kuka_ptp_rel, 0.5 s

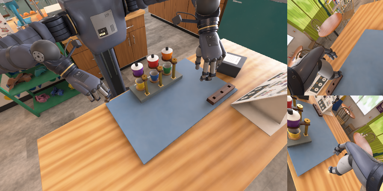R joints 97 73 -88 125 82 -62 25, 470 -240 195, 0 0 -100, 87 50 0, 50, tips 15 14 125, 24 79 126, 6 79 125, -10 40 66, -21 39 60. L joints 106 32 -100 77 93 -55 17, 670 114 230, 0 0 -100, -86 50 0, 50, tips 15 -15 125, 24 -79 125, 6 -79 125, -10 -40 66, -22 -39 59. Torso joints 700. Base. Camera 860 -269 589, -54 32 -78, 61 78 -10

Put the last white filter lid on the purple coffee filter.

R: PTP_REL {A1 -0.02, A2 0.03, A3 0.00, A4 -0.05, A5 0.04, A6 0.03, A7 -0.08}
R: GRIP(49.8)
L: PTP_REL {A1 -3.17, A2 -0.48, A3 -0.46, A4 -1.72, A5 -1.66, A6 1.97, A7 -0.68}
L: GRIP(49.5)
